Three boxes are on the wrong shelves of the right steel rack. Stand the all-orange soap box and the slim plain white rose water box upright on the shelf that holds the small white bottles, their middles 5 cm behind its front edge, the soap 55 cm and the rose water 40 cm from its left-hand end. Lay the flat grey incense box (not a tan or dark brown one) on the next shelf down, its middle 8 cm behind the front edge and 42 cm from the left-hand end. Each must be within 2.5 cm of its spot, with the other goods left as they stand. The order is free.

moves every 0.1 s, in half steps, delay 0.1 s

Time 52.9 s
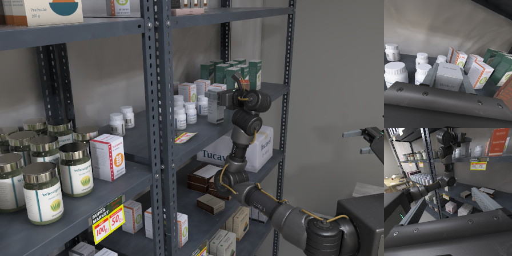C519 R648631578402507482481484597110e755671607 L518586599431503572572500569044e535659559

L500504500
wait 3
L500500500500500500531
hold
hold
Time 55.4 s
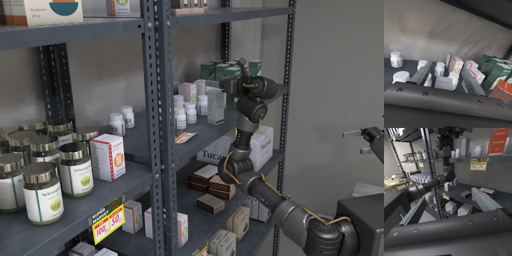C519 R648631578402507482481484597110e755671607 L521574595431503572572500569075e539646559

L527500531500492500500
L541500544500488500510
L554500557500484500500
L564500569500480500508
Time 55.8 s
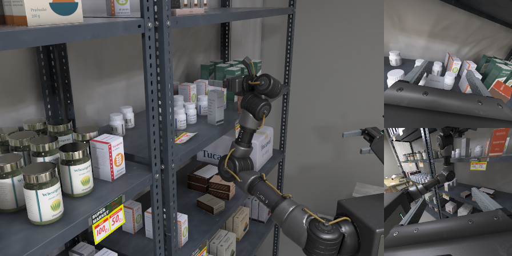C519 R648631578402507482482484597110e755671607 L527574602426503567567500574095e540642558

L566502574500478500500
L565502573500478500505
L558502573500474500500
L553504570500470500500
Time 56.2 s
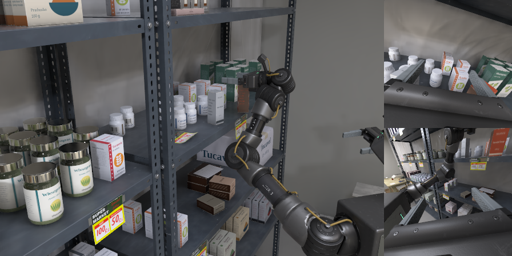C519 R648631578402507482482484597110e755671607 L541574617416503554554500584108e549631559

L546506566500466500500
L540506564500466500500
L533506556500468500500
L527504544500474500500
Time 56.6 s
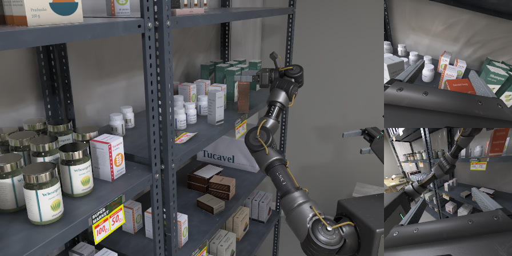C519 R648631578402507482482484597110e755671607 L548575629406503535535500594108e564622562

L521502530500480500500
L514500518500488500500
L507500508
L503502504500500500500
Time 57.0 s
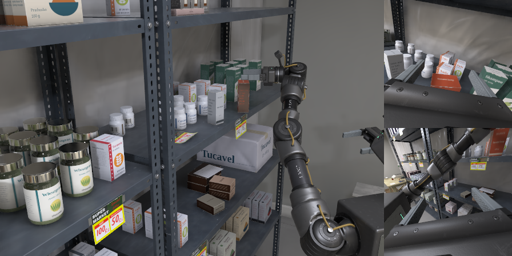C519 R648631578402507482482484597110e755671607 L553575636402503519519500598108e587617564

hold
hold
hold
hold
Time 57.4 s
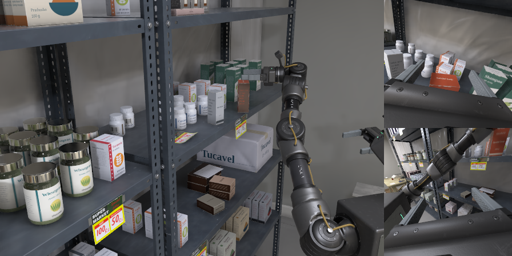C519 R648631578402507482481484597110e755671607 L553576637402503519519500598108e587617564

L497508501
L493518501
L490532502500498500500
L488542501
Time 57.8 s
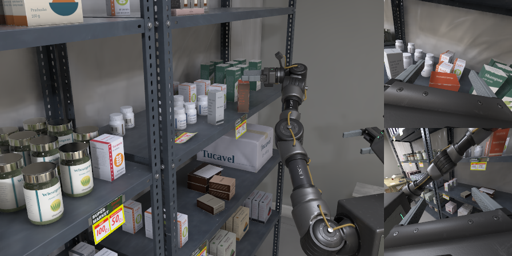C519 R648630578402507482482484597110e755671607 L553577637402503520520500598108e585618565

L488548503
L487546500499498497500
L489538499
L494524499
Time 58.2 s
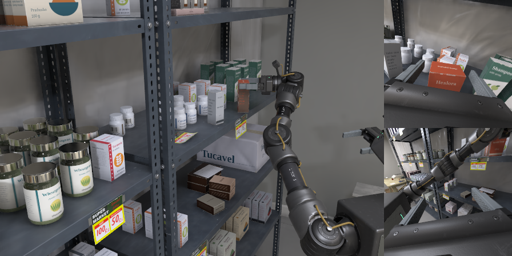C519 R648631578402507482482484597110e755671607 L550587637402504518518500598108e574625567

L497512501
hold
hold
hold
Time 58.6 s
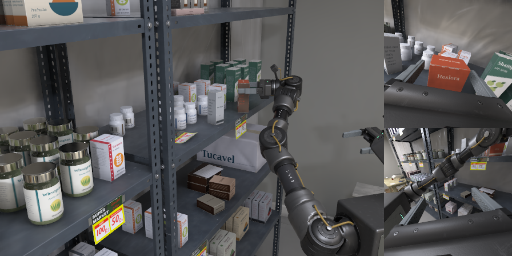C519 R648631578402507482482484597110e755671607 L549590637402504518518500598108e573626567

L501498498500500500460
L501498498500500500460
L500500500500500500460
L500500500500500500460
L500500500500500500460
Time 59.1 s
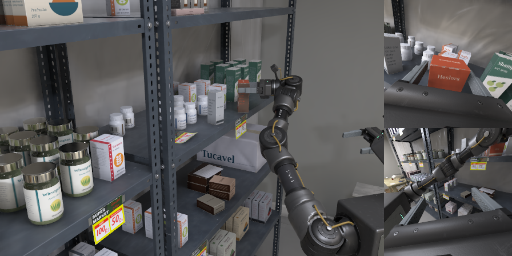C519 R648631578402507482481484597110e755671607 L549590637402504518518500598078e573626567

L500500500500500500460
L500500500500500500490
L500500500500500500490
L500496500500500500490
L500488500
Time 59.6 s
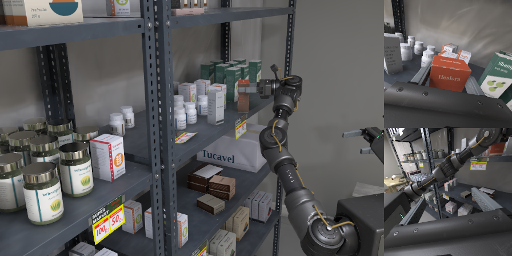C519 R648631578402507482481484597110e755671607 L549590637402504518518500598072e574626567

L501478498
L502474496
L503480499
L500490500
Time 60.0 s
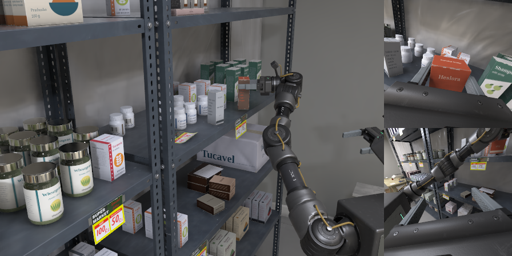C519 R648630578402507482482484597110e755671607 L550585637402504518518500598072e577623566

hold
hold
hold
L495500496502504501500
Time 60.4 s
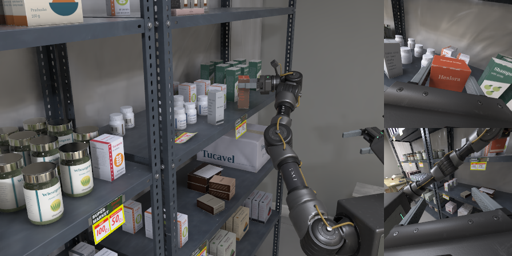C519 R648631578402507482482484597110e755671607 L549585637402504518518500598072e577623566

L488500492500510500500
L472502484500518500500
L462504477500526500500
L456504472500532500500
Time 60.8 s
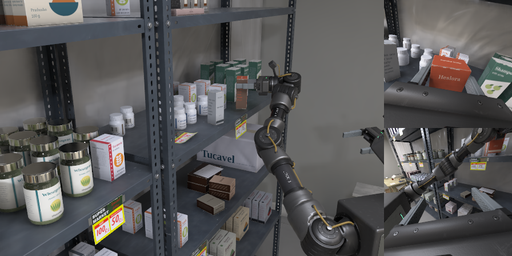C519 R648631578402507482481484597110e755671607 L545586635405504530530500596072e563627564

L457502470500532500500
L463504475499528502500
L472508480499522502500
L484514488500512500500e461530488
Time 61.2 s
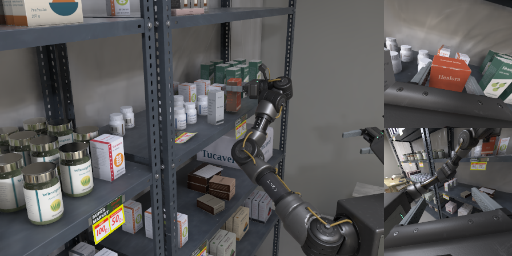C519 R648631578402507482481484597110e755671607 L538587630412503548548500588072e547637561

L492516494500506500500
L498514499
L502508501500500500500
L500504500
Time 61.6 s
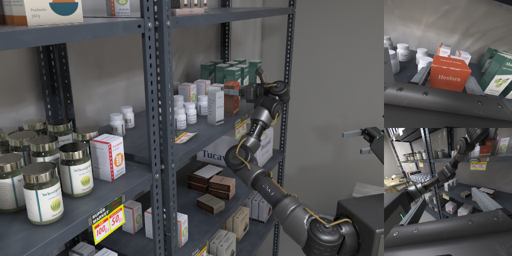C519 R648631578402507482482484597110e755671607 L537589629414503550551500586072e544640560

hold
L500502500
hold
hold
L500502500500500500529
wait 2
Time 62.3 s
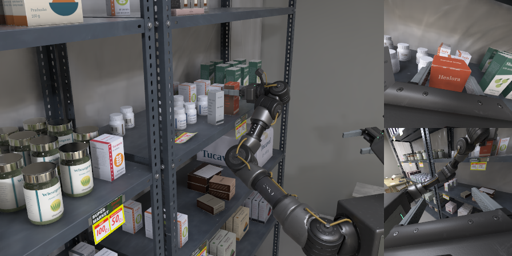C519 R648631578402507482481484597110e755671607 L537590629414504550550500586083e544640560

hold
hold
hold
L503494499
L505484498
